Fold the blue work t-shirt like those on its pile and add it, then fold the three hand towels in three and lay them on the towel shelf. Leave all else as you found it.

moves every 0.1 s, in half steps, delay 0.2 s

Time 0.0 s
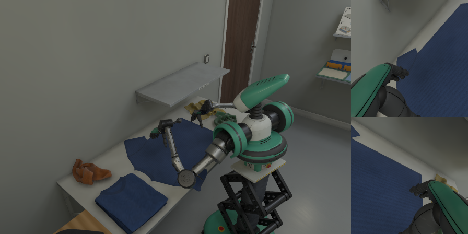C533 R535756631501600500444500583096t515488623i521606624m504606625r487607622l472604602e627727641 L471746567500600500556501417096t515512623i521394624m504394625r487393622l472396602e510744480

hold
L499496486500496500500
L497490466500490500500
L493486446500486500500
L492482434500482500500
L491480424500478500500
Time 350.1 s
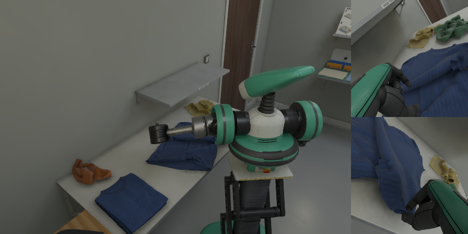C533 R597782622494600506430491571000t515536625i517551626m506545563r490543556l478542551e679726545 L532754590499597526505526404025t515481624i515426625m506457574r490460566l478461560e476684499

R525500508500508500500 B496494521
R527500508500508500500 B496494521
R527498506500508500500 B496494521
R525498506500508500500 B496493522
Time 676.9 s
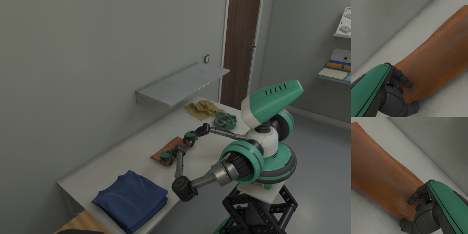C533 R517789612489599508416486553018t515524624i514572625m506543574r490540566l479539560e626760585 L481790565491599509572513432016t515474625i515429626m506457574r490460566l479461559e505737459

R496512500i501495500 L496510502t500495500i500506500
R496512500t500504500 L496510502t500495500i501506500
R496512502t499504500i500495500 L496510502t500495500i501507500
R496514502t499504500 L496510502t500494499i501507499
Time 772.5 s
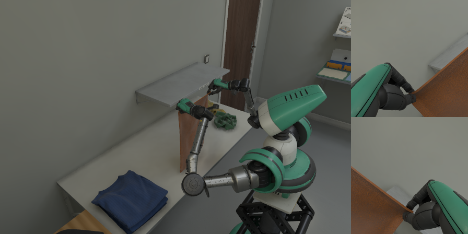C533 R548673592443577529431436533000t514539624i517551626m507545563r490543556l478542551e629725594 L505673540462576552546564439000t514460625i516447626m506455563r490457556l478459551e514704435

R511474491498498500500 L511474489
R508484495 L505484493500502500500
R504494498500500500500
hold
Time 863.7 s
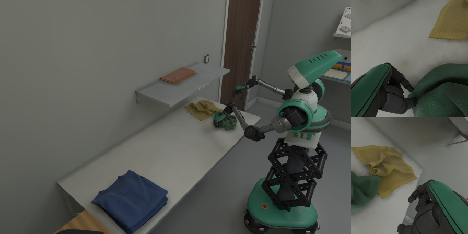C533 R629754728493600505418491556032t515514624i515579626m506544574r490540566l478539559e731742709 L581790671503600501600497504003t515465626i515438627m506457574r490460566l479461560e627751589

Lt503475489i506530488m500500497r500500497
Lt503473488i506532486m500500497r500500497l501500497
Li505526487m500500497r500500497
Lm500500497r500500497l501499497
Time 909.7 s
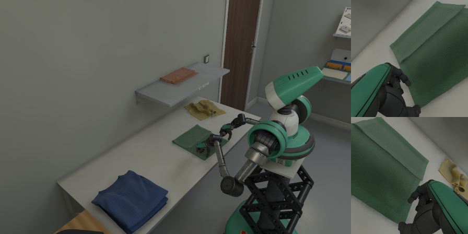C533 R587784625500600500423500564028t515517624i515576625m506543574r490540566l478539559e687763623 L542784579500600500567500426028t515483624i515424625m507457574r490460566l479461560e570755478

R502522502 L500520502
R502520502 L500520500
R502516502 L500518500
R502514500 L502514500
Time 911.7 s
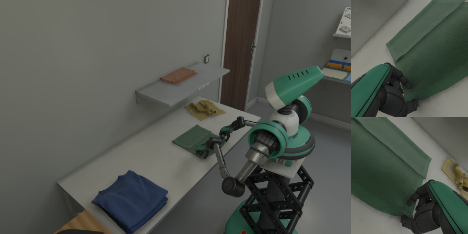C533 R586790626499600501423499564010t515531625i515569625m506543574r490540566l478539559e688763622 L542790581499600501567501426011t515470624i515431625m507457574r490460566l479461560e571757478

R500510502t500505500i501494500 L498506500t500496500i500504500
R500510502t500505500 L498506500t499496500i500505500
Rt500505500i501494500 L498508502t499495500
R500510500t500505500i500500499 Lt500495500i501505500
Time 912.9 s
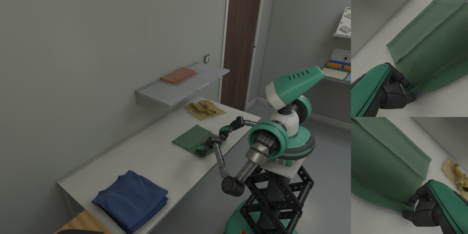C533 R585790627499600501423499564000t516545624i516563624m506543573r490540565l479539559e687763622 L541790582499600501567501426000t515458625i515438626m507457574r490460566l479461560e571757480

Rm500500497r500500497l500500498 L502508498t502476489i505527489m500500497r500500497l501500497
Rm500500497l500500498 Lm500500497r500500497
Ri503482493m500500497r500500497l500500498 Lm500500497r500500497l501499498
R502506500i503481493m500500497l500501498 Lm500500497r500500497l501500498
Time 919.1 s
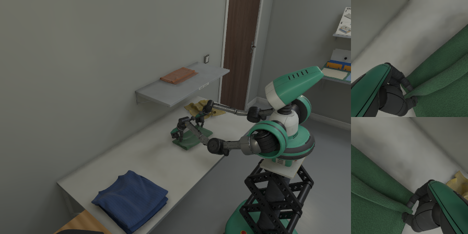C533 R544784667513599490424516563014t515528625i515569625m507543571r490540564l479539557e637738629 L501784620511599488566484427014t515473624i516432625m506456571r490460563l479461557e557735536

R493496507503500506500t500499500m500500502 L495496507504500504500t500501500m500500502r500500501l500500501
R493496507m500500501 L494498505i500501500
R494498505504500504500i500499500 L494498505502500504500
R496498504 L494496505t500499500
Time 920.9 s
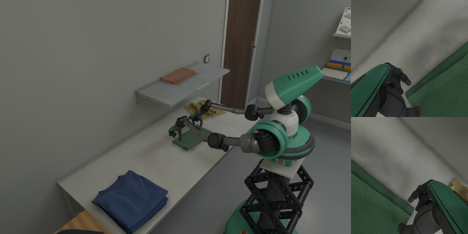C533 R538784671509599493422511562032t515515624i515579625m506543574r490540566l479539559e632733628 L496784625508599492567489426032t515485624i515421625m506456574r490460566l479461559e558729542

R496512500 L498512504
R498516500 L500514504
R498518500 L500518502
R498520498 L500520500
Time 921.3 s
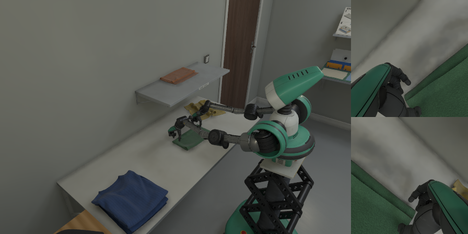C533 R536786671508599493422511561032t515515624i515579625m506543574r490540566l479539559e630731627 L496786627508599492567489426032t515485624i515421625m506456574r490460566l479461559e559726546

R498518500 L500518500
R500514500 L500514500
R502510500 L500508500
hold
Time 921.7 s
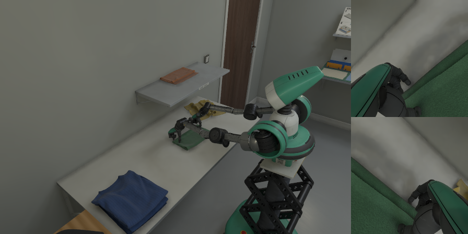C533 R536789671508599493422510561033t514514624i515579625m506543574r490540566l479539559e629730626 L496789627507599492567489426032t515485624i515421625m506456574r490460566l479461559e560724548

R502510500500500498500
Rt501501501i500501501
Lt501501500
Rt501504500i500498500 Lt501497500i500503500
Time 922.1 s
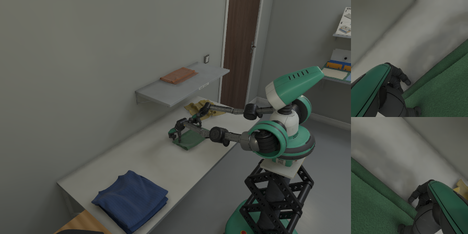C533 R536789671508599494421510561033t514513624i515579625m506543574r490540566l479539559e629730626 L496790627507599492567489426032t515485624i515421625m506456574r490460566l479461559e561723549

Rt501506500i500495500 L500506500t501495500i500505500
R504512498
R506512495i500495500 L502506498i500505500
R506512497t500505500i500494500 L502506498t500495500i500505500
R506512497t501505500 L502506498i500505500
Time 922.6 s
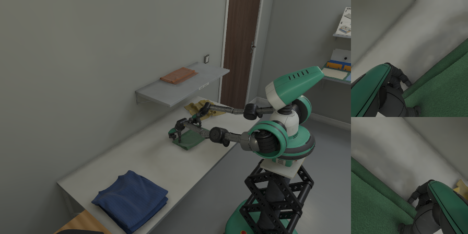C533 R536789671508599494421510561029t514515625i515576625m506543574r490540566l479539559e629730626 L496790627507599492567489426028t515484624i515425625m506456574r490460566l479461559e561724549

R506512497t501505500i500494500 L502506498t501496500i500505500
R506512499t501505500i500494500 L502506496t501495500i500505500
R506512499t501506500i500494500 L502506496i500505500
R506512497i500494500 L502508498t501495500i500506500
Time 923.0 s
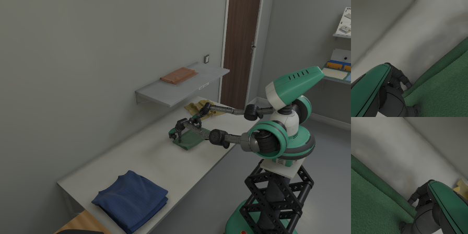C533 R536789670508599494421510561023t514519625i515571626m506543574r490540566l479539559e630732626 L496790626507599492567489426023t514481624i515430626m506456574r490460566l479461559e560726546

Rt501506500i501493500 L502508498t501495500i500506500
R506512499t501506500i501493500 L502508496t501495500i500506500
R506514499t501506500i501493500 Lt501494500i500507500
Rt501507500i500493500 L502510496t501494500i501507500
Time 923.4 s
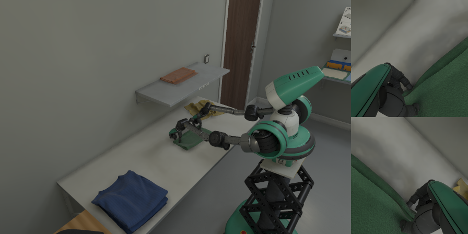C533 R537789670508599494421511561016t514522625i515564626m506543574r490540566l479539559e631733627 L497790626507599492567489426017t514478624i516435626m506456574r490460566l479461559e560728545

R504514500t501502499i501493499 Lt501494500i501509499
R506514499i501492499 L502510496t501493500i501510499
R506516499i501492498 L502512496t501496499i500507498
R506514499t501501500i501492498 L501512494t502484496i502516494m500500499r500500499l500500499
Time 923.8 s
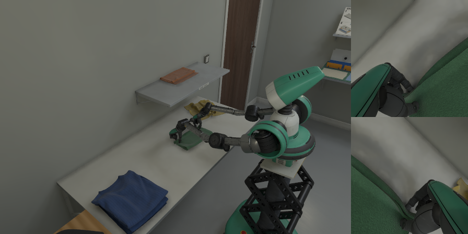C533 R538789669508599493421511561011t514525625i516558626m506543574r490540566l479539559e632734627 L498789625507599492567489426012t514475625i516440627m506456574r490460566l479461559e559730543

R508514497t501506499i501492497 Lt504473491i505528488m500500497r500500497l501500497
Rt502517496i503483493m500500497r500500498l500501498 L501512494t505466488i507532484
R506514499t503527492i505474487r500500497l501500497 L502512496i505525487m500500497r500500497l501499497
Rt504528490i505474486m500500497l501500497 Lm500500497r500500497l501499497
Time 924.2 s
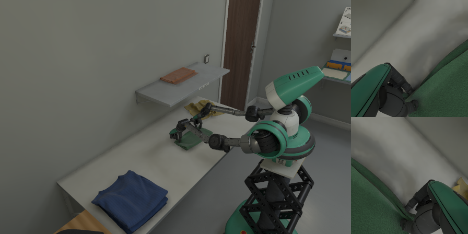C533 R538789668508599494421510561008t514526624i516554626m506543574r490540566l479539559e633736627 L498789625507599492567489426001t515470624i517451624m506456572r490460564l479461558e559732542

Rt504527491m500500497r500500497l501501497 Li505525486m500500497
Ri505477488m500500497r500500497l501501498 Lt503470488i505527486m500500497r500500497l500500498
Rt504527491i505476488m500500497l500500498 Lm500500497l500500498
Rt504527490i505475487m500500497r500500497l500500498 Lm500500497r500499497l500500498
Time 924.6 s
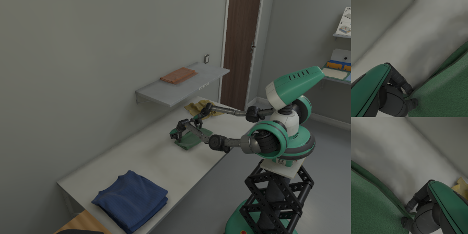C533 R539789668508599494421510561002t514529623i517548624m506543570r490540562l479540555e633736627 L498789624507599492567490426000t515469624i517450625m506456568r490460561l480460554e559732541

R504516502t504529490i505475487m500500497l500500498 Lt504468488i506528485m500500497l500499498
R504516502i505474486m500500497r500501497l500501498 Lm500500497
Rm500500497 Lt504467487i506528484m500499498r499499499
Rt505531489i506473485m500501498l500501499 L500514496i506529484l500499499
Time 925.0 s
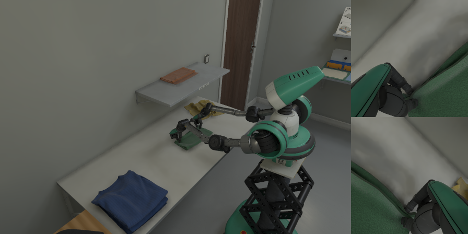C533 R539789668508599494421510561002t514529624i517547624m506543566r490540559l479540553e633736627 L498789624507599493567490426000t515469624i517451625m506456565r490459558l479460552e559732541

Rt504532488i505473484m500501498r500501499l500501499 Lt504467487m500499499r500499499
Rm500501499 Lr500499499
Ri506473484l500501499
R504512502500500500500r499501499 L500508498500500500500r500499499
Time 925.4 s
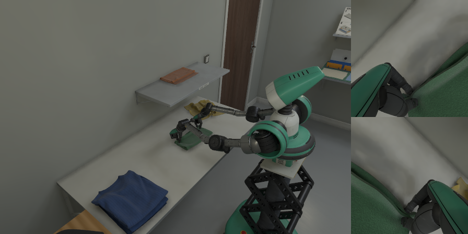C533 R539789668508599494421510561002t514529624i518547624m506545563r490542557l478541551e633736627 L498789624507599493567490426000t515468625i517451625m506455563r490458556l478459551e559732541

R504506502 L502502498500500502500
R504496500502500502500 L504494498502500502500
R506488497504500504500 L504486496502500502500
R506480497 L506478495504500504500
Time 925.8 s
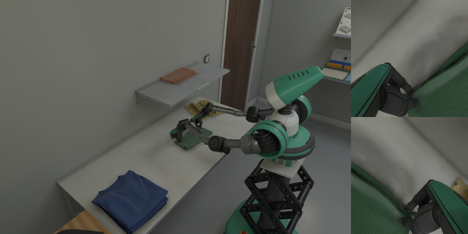C533 R539789668508600494421510561002t514529624i517547624m506545563r490543556l478542551e634737627 L499789624506600493567491426000t515468625i517450625m506455563r490457556l478459551e559733540

R506474495502500504500 L508472497504500504500e492510475
R505470493505500506500 L507470493504500504500
R507470493507498507500 L509470493507500505500
R510470495507498507500 L511472491509500507500
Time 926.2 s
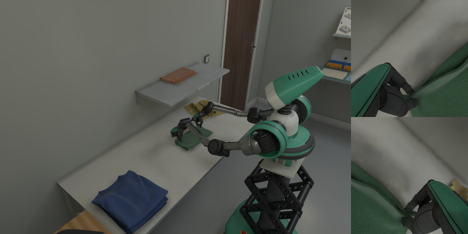C533 R540784667505600496421506561002t514530624i517548624m506545563r490543556l478542551e637739628 L500784624504600496567494426000t515468625i517450625m506455563r490457556l478459551e558737536

R511470493505498510500e529514513 L513472489509500507500
R511472491505498510500 L513472489507500507500
R513474489507498507500 L513474489507500507500
R513478489507496505500 L513478489507500505500
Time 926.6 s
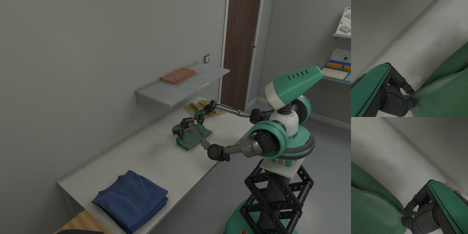C533 R541778666499600501420498560001t513530624i517548625m506545563r490543556l478542551e643743630 L502778622499600501567502426000t514468625i517450625m506455563r490457556l478459551e557741529

R511480491505498506500 L513478489506500503500
R509482491503498506500 L511482489506500503500
R509486493503498506500 L509486491504500504500
R508492495 L508492495
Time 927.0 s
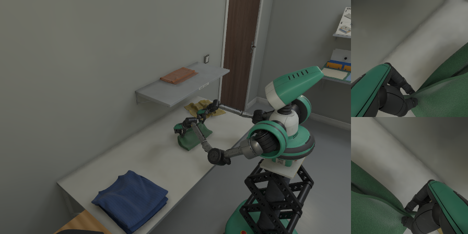C533 R544773664494600505420492559001t513530624i517548625m506545563r490543556l478542551e648746632 L504773620495600506567508426000t514467625i517450625m506455563r490457556l478459551e557744523

hold
R500498500
hold
hold
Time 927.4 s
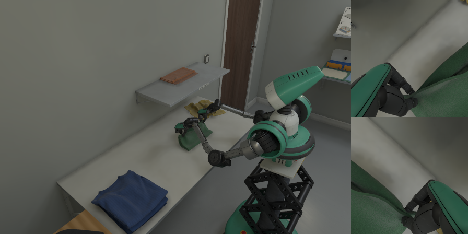C533 R545772663492600506419490558001t513530624i517548625m506545563r490543556l478542551e650747632 L505772619493600507567510426000t514467625i517450625m506455563r490457556l478459551e557745521

hold
hold
hold
hold
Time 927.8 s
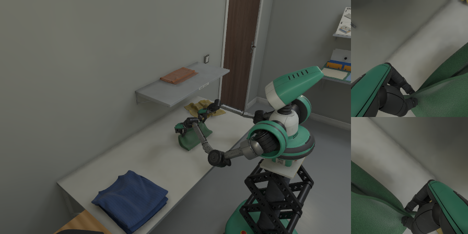C533 R545772663492600506419490558001t513530624i517548625m506545563r490543556l478542551e650747632 L505772619494600507567510426000t514467625i517450625m506455563r490457556l478459551e557745521

R500498500502500500500 L500498498502500502500
R506490497502500504500 L505490493504500504500
R511482493505498506500 L511482489505500506500
R517474490507496507500 L517476484507500507500
R519470490507496509500 L519470484509500507500
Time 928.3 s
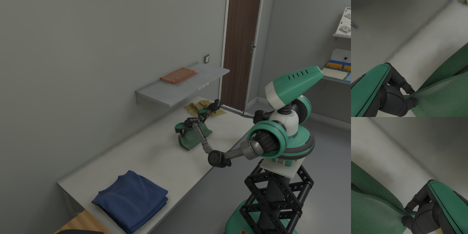C533 R545771663491599506419489558001t513530624i517548625m506545563r490543556l478542551e651747632 L505771619492599509567512427000t514467625i517450625m506455563r490457556l478459551e557745520

R519466488507498511500 L520468482509498507500
R519464488507498511500 L520464482509498509500
R521460488507496511500 L520460480511498509500
R523458488509496511500 L520456480513500511500
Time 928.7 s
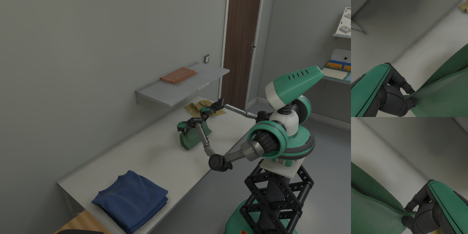C533 R548765661484598511419481556001t513531624i517548625m506545563r490543556l478542551e656750633 L509765616487598514566519428000t514467625i517449625m506455563r490457556l478459551e558748514

R521452486509496513500 L520452480511500511500
R521450488509496515500 L522450482511500511500
R523446486509498515500 L520446482513500513500
R525444486509498515500 L522444482513502513500
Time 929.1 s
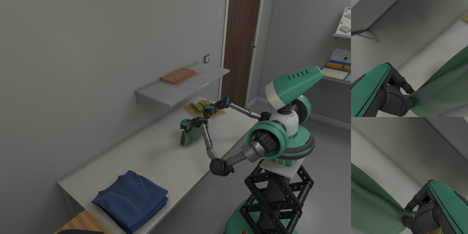C533 R552756659475595516420470552001t513531624i517548625m506545563r490543556l478542551e662752634 L513756612480595522565530430000t514466625i517449625m506455563r490457556l478459551e558750508

R523438486509498515500 L520440482513502513500
R521436486511500515500 L521436484513502513500e494494478
R519434488512500517500 L517434486515500513500
R517432490512498517500 L515432489515500513500
